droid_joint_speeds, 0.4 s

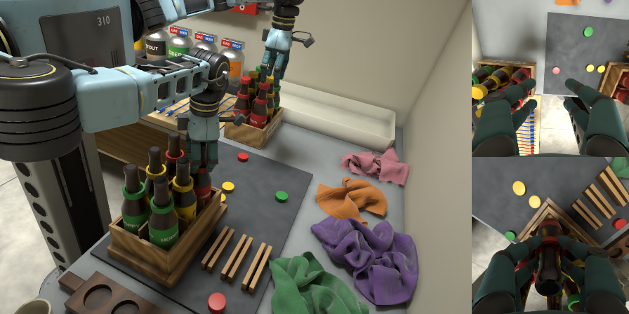R joints 93 16 -95 102 92 -86 135, 391 12 195, -2 -2 -100, 65 -76 0, 21, tips 19 -19 130, 19 18 131, -19 19 131, -19 -20 131. L joints 119 74 -105 108 -78 100 -53, 430 350 311, 0 0 -100, 6 -100 0, 42, tips 19 29 131, 19 -29 132, -19 -29 131, -19 29 131. Torso joints 741. Base. Camera 651 -456 608, -28 76 -59, 90 42 11

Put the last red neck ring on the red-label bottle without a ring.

[0.00, 0.00, 0.00, 0.00, 0.00, 0.00, 0.00, 0.69, 0.001, -0.033, 0.004, -0.001, 0.042, 0.007, -0.001, 0.041, 0.007, -0.001, -0.041, 0.007, 0.00, 0.00, 0.00, 0.00, 0.00, 0.00, 0.00, 0.63, 0.000, 0.000, 0.000, 0.000, 0.000, 0.000, 0.000, 0.000, 0.000, 0.000, 0.000, 0.000, 0.000, 0.000, 0.000, 0.000]
